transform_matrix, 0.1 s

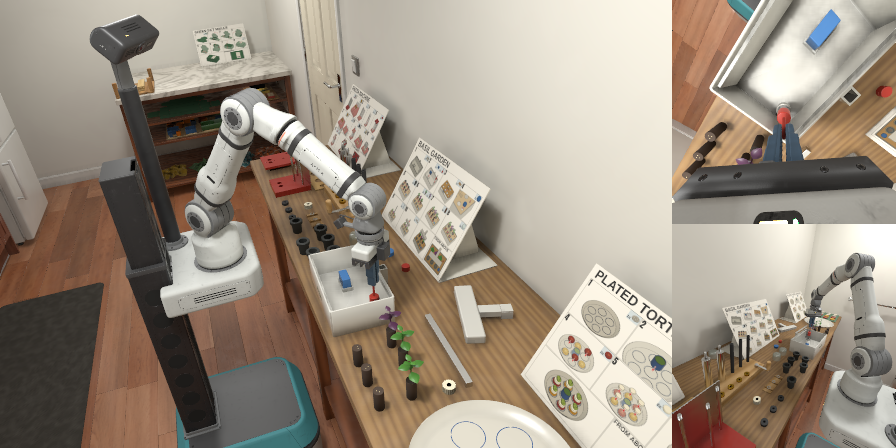R 417 -419 130, 0 0 -100, 75 66 0, 5. Base. Camera 87 -1404 920, 21 83 -51, 95 -30 -10
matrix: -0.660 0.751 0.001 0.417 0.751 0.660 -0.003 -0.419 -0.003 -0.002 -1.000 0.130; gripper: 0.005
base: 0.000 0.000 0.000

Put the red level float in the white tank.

matrix: -0.660 0.751 0.001 0.418 0.751 0.660 -0.003 -0.421 -0.003 -0.002 -1.000 0.118; gripper: 0.000
